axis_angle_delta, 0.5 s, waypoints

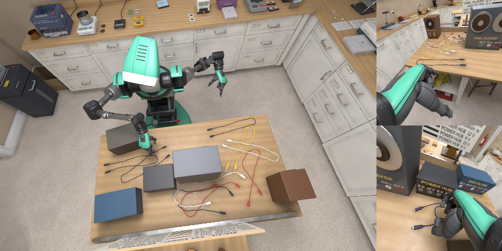R 602 19 108, 4 30 -95, 98 -20 -2, 17, tips 17 24 106, 17 69 108, 6 44 74, -10 40 66, -22 39 60. L 251 456 146, 27 -39 -88, -82 -57 1, 71, tips 15 12 123, 15 -104 124, 6 -44 74, -10 -40 67, -21 -39 60. Base. Camera 953 245 1110, -43 0 -90, 10 99 -5

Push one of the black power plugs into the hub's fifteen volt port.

right position: 4.2 4.1 -6.6; rotation: 0.07 -0.02 1.00 11.9; gripper: 1.8; thumb: 0.0 0.0 0.0; index: 0.0 0.0 0.0; middle: 0.0 0.0 0.1; ring: 0.0 0.0 0.0; little: 0.0 0.0 -0.1
left position: 0.0 0.0 0.0; gripper: 7.2; thumb: 0.0 0.0 0.1; index: 0.0 -0.2 0.0; middle: 0.0 0.1 0.1; ring: 0.0 0.0 0.0; little: 0.1 0.0 0.0
base: 0.0 0.0 0.0
